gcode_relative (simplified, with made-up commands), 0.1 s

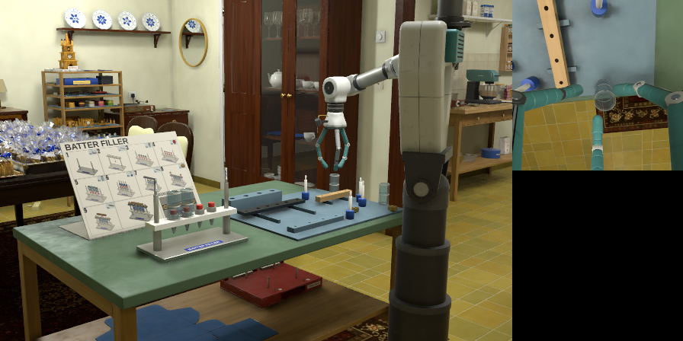R 444 -704 118, 0 -1 -100, 50 -86 1, 46, tips 0 -29 199, 26 15 199, -25 15 200. Base. Camera -200 1322 507, 42 -89 -19, -90 -43 0

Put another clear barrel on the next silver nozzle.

G91 G1 X0.4 Y-1.7 Z-7.3 A0.0 B0.0 C0.0 S45.3
